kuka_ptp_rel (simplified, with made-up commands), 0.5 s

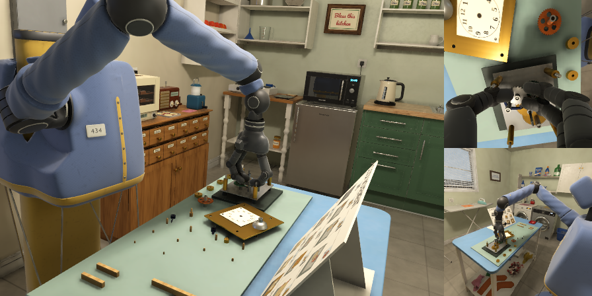R joints 122 5 -108 105 -68 27 17, 631 163 68, 0 0 -100, -99 11 0, 14, tips 0 -19 159, 15 18 160, -15 18 160. Torso joints 454. Base. Camera 1141 -782 472, -53 81 -26, 82 57 8

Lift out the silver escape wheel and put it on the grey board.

GRIP(0.0)
SET_thumb({thumb_x 0.0, thumb_y 4.2, thumb_z 0.2})
SET_index({index_x 0.0, index_y -6.3, index_z 0.1})
SET_middle({middle_x 0.0, middle_y -4.9, middle_z 0.1})
